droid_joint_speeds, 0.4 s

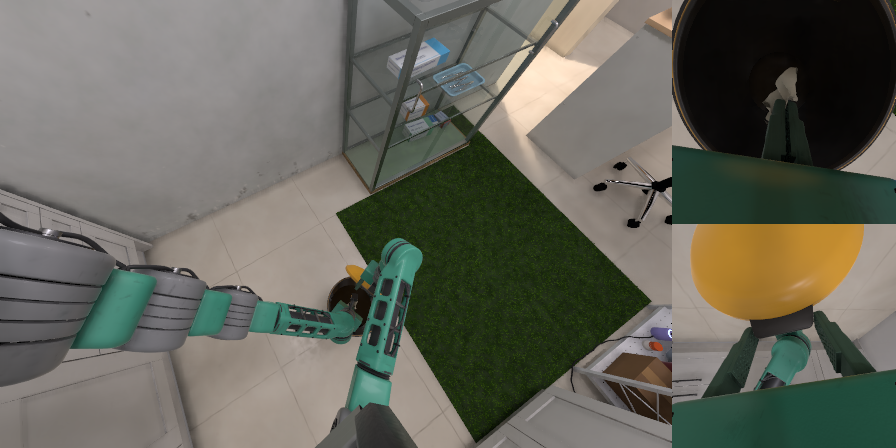R joints -32 15 13 60 134 140 -35, 349 20 596, -38 -10 -92, 25 -97 0, 74. L joints -48 9 -8 47 140 48 68, 296 15 334, 33 8 -94, 24 -97 0, 2. Torso joints 178. Base. Camera 234 44 1375, 22 29 -93, 79 -61 0

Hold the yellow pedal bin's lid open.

[0.00, 0.00, 0.00, 0.00, 0.00, 0.00, 0.00, 0.42, 0.01, 0.00, 0.00, 0.00, 0.00, 0.00, -0.01, 0.52, 0.000, 0.000, 0.000, 0.000]
